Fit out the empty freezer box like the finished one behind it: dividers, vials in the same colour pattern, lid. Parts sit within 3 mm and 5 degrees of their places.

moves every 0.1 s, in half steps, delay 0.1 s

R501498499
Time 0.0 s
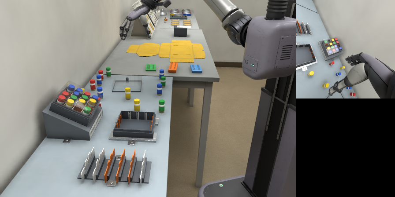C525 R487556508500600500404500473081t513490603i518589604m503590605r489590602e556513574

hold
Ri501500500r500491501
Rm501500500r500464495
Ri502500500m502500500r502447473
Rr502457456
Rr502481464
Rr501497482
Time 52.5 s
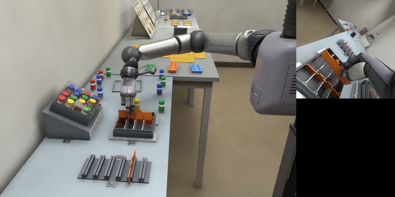C525 R482612465499600490490490401000t513534604i520545605m505543605r492534548e548566524

R500502497500490500500
R501502499501490499500e490510491
R503502497501488499500
R503508497
R501512499
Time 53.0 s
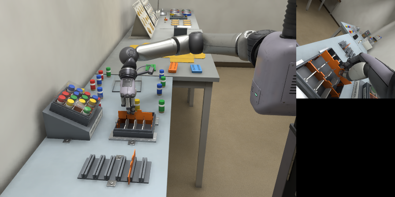C525 R482613465500600491497491400000t513534604i520545605m505543605r492534548e547567523

R501518499
R501520499
R501526499
R501530499
R501530499
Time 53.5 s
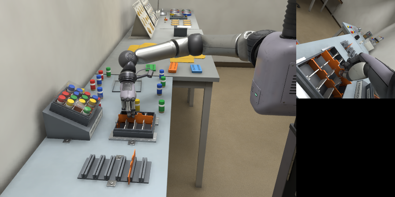C525 R482618465500600491499491400000t513534604i520545605m505543605r492534548e546569522

R501526499
R501518499
hold
hold
hold
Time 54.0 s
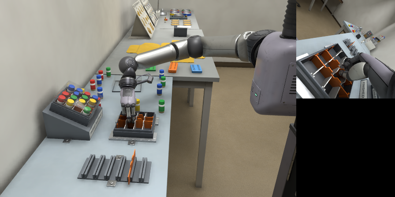C525 R482622465500600491499491400000t513534604i520545605m505543605r492534548e546571521

Rt500507498i499497499m500496498r500499501
Rt500502499i500499499m500499499r500499500
Rt500499500i500501500m500501500r500501500
Rt500498500i500502500m500502500r500501499
Rt500497500i500504500m500503500
Rt500497500i500504500m500504500
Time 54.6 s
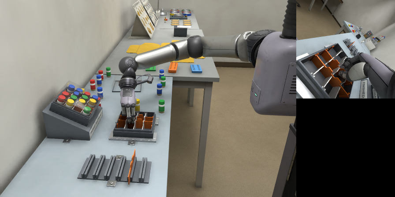C525 R482622465500600491499491400002t513531604i519546605m506545605r492534548e546571521

Rt500498500i500504500
hold
R503496497i501503501
R503480497
R501460496
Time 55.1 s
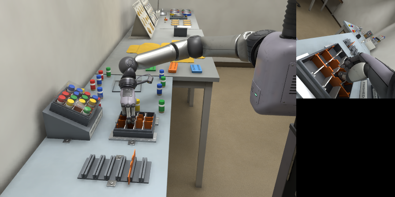C525 R482622465500600491499491400007t513529604i519549605m506548605r492534547e546571521

R501430493501502501500
R502412489501508501500r500500501e505472510
R502422474501522501500i500499500m500502500r500500504e506472511
R504448460501536499500r500500506e509480511
R505478447501544499500t500499500r500500506
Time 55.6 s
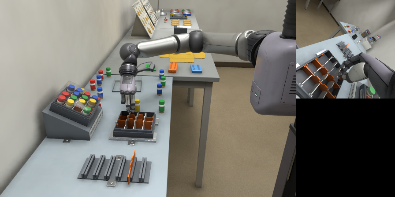C525 R482607462499600492489492401008t513529604i520550606m506550605r492534551e547565524

R506494443501548499500
R506504443503548500500r500500502
R506506443501548499500r500500501
R506508443500548500500
R504508442500548500500
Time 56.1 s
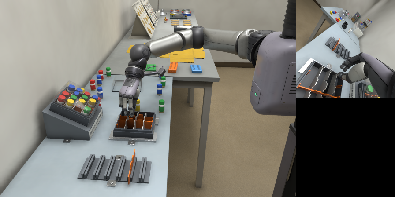C525 R483607451497600494458493409009t513528604i520550606m506550605r492534555e548562524

R503508443501548501500
R504506442501548501500
R506506443500550500500
R506506443499550501500
R505508445499550501500
